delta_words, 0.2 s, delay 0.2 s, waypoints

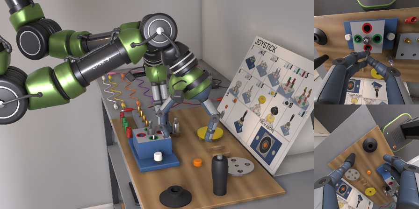R 45 420 866, -7 100 2, -96 -7 29, 76, tips 0 -47 146, 12 46 147, -12 46 147. L -12 466 1104, 9 99 -12, -10 13 99, 0, tips 0 7 145, 12 -10 147, -12 -4 145. Base. Camera 601, -2 37 93, 100 6 0

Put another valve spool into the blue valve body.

R left 1 away 1 tipaway 0 open 1t500500500i500500500m500500500 L down 4 near 3 ccw 1 open 1t500496498i500507497m500500500 B501500500
